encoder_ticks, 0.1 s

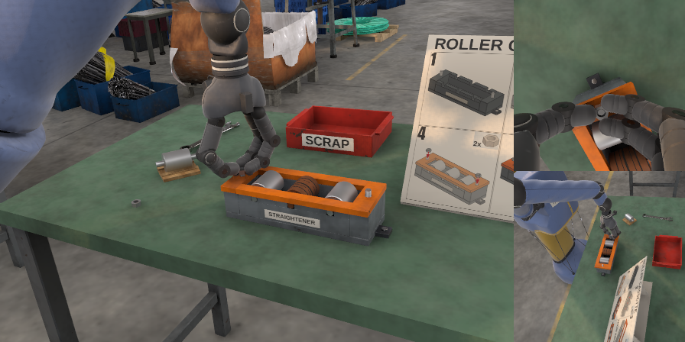R joints 137 24 -130 124 -53 26 -165, 618 -95 923, 0 0 -100, 98 -21 0, 4, tips 0 -15 158, 15 11 161, -15 11 160. Torso joints 514. Base. Camera 63 -713 1306, 63 65 -42, 69 -72 -8
3610,2327,568,3458,1448,2345,174,4,0,-15,158,15,11,161,-15,11,160,514,0,0,2048

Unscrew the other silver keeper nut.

3608,2328,569,3458,1447,2344,196,8,0,-18,158,15,14,161,-15,13,160,514,0,0,2048
